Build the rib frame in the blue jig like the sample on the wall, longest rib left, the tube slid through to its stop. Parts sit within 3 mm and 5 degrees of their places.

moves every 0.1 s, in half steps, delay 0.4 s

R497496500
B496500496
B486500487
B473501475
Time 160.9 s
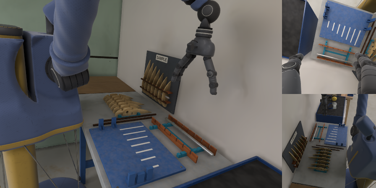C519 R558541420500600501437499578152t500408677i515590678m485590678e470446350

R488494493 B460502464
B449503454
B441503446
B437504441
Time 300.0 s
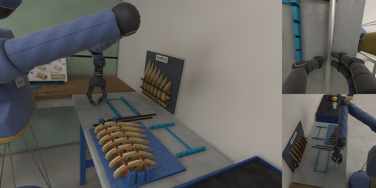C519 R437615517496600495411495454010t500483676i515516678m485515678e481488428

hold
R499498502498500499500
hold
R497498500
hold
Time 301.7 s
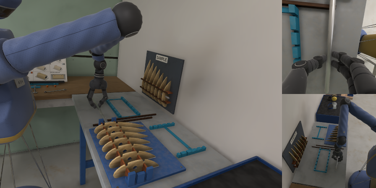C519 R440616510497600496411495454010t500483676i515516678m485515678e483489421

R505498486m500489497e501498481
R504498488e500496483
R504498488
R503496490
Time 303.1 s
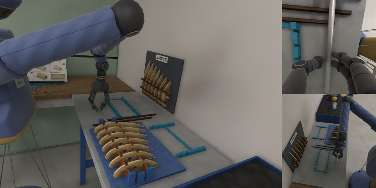C519 R445615501497600495411495454010t500483676i515516678m485516678e484488410

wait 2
R501496496
R504496488
R508498479
R511498471
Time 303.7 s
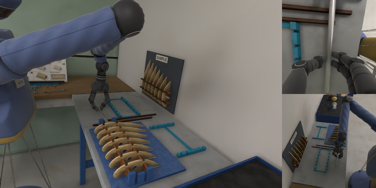C519 R445616501497600495411495454010t500483676i515516678m485516678e484488410

R516498465
R520496460
R522496457e503498445
R520498455e502498447
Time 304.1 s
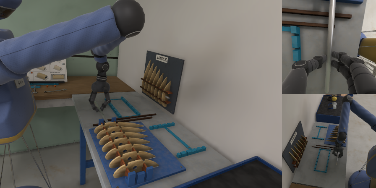C519 R446616497497600495411495454010t500483676i515516678m485516678e485488407

R520498455e502498444
R520498455
R520496455
R520498455
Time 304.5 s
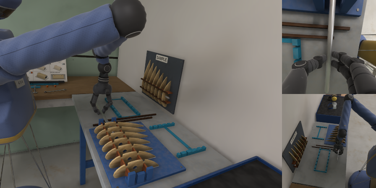C519 R451615489497600496411495454010t500483676i515516678m485516678e485488398

R520498455m500488495
R520498455
R522496457e495502446
R520496460e494500448
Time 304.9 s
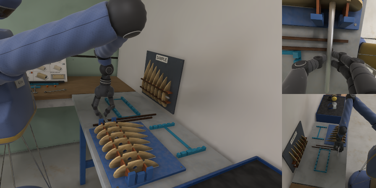C519 R456615479497600496411495454010t500483676i515516678m485516678e485488387

R515496466e495502456
R511498476e498506469
R504498488e500502480
hold
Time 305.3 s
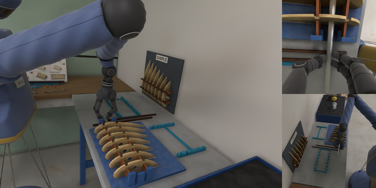C519 R461615470496600496411495454010t500483676i515516678m485515678e485489375

hold
hold
Rt500511496i500490496m500491497
Rt500504499i500497499m500497499
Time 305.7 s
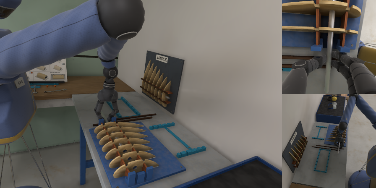C519 R463615465496600496411495454010t500483676i515516678m485515678e484489369

R498498503t500499500i500501500m500501500
Rt500498500i500502500m500502500
Rt500497500i500503500m500503500
R496498505t500496500i500504500m500504500
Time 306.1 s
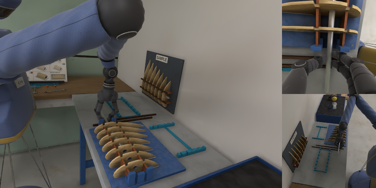C519 R463615465497600496411495454010t500482676i515516678m485515678e484489369

R488498516495500496500t500488500i500512500m500512500
R479498532490500493500t500481500i500519500m500519500
R466498552486500489500t500476500i500524500m500524500
R459498566482498487500t500474500i500527500m500527500
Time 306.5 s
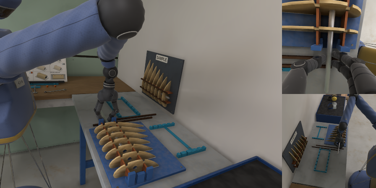C519 R463616465497600495411495454016t500480677i515518678m485518678e484489370

R455498571481498486500i500521499m500521499e494490657
R456498570479500487500t500489499i500513499
R457500568479500487500
R456500570481500486500m500502500
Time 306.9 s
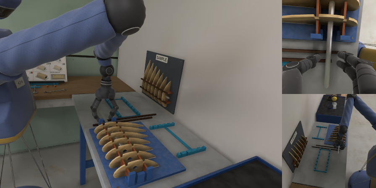C519 R458616473502599488411496454058t500458677i515539679m485538679e484486384

R455500568481500486500t500499500e452488653
R453500557482500487500e435470639
R452498542486500489500e426456614
R448496514492500494500e433452575
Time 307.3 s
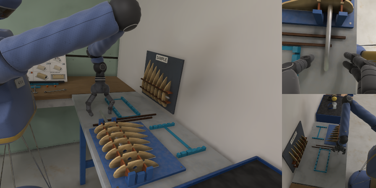C519 R450616487511596474411498454089t500444676i515555678m485555678e481483417

R446498492497500498500e444450538
R456498482e453450520
R467498483e460458510
R482498491e479476502
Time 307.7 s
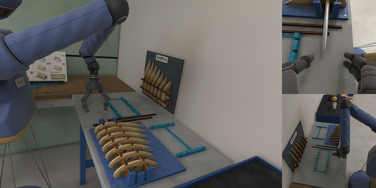C519 R441616497519591463411500454090t500443676i515556678m485556678e468477447

hold
hold
hold
hold
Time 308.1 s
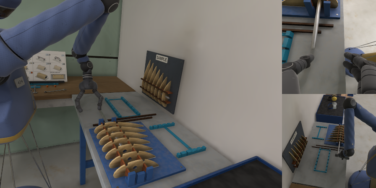C519 R432616494520590462411501454090t500443676i515556678m485556678e456467453

hold
R501498496
R506500489
R507500483
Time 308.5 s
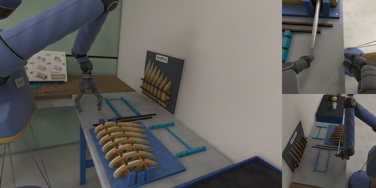C519 R432616494520590462411500454090t500443676i515556678m485556678e456466453

R509498477
R511498471
R516498465
R520498455
R525496449e516492455
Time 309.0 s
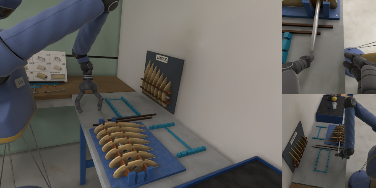C519 R434616492519590462411500454090t500443676i515556678m485556678e457466451

R526496445
R525496446
R526498447
R528496446
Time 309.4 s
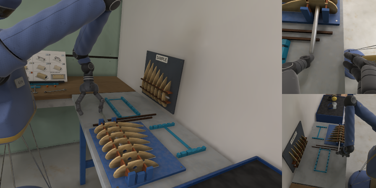C519 R437616484519591462411500454090t500443676i515556678m485556678e460465444

R526496445e511494448
R525496446
R525496446
R525498449
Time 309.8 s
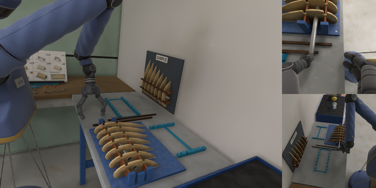C519 R443616473519591462411500454090t500443676i515556678m485556678e464464433

R522498457
R514498468
R508498479
R505498486e501498488
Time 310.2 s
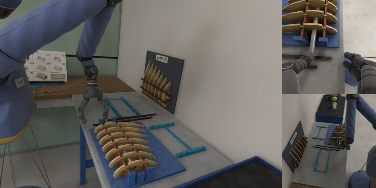C519 R449616461519591462411500454090t500443676i515556678m485556678e466462421

R503496492
R501496496
hold
hold
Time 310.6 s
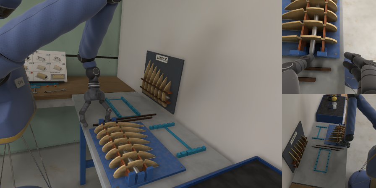C519 R453616453519591462411500454090t500443676i515556678m485556678e468463413

hold
R493480510
R487460521
R482438534
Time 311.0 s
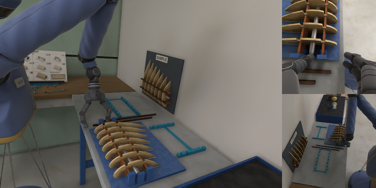C519 R454616452519590462411500454090t500443676i515556678m485556678e468462412

R480430537499500502500
R482436534e463462500
R487452525
R492472514
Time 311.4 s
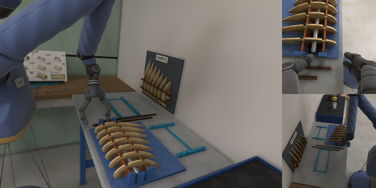C519 R453610455520590462411500454090t500443676i515556678m485556678e466459412

hold
hold
hold
hold
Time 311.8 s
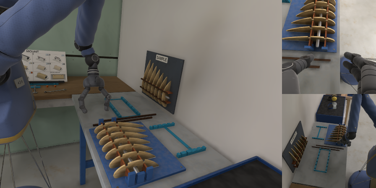C519 R450599461519590462411499454090t500443676i515556678m485556678e458451412

Rt500495502i500505502m500505502
Rt500487503i500516502m500516502
Rt500476502i500522502m500522502
Rt500471499i500528499m500528499
hold
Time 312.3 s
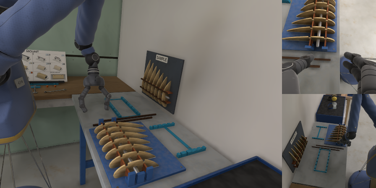C519 R450599461519590462411499454090t500443676i515556678m485556678e458451412

Ri500512498m500512498
Rt500496499
hold
R498498503500502500500t500504500i500496500m500496500
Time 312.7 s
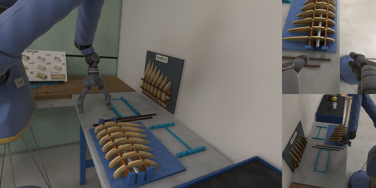C519 R450598461519590462411499454136t500420679i515578680m485578680e458451412

R501498506500506500500t500512500i500488500m500488500
R508498509503510500500
R513498512504514501500t500509499i500490499m500490499
R517498515506520502500t500507499i500490499m500490499
